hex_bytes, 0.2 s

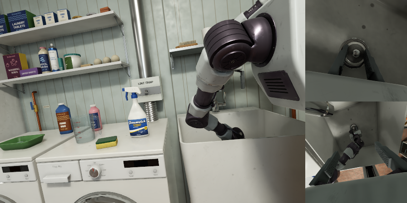R 411 69 828, 0 100 0, 99 0 -13, 104. L 393 547 852, -1 83 56, 100 0 3, 43. Camera 562, -1 10 99, 99 13 0

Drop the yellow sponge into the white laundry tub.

7FF7FF80080080080000088580571B7F37FD8093F3
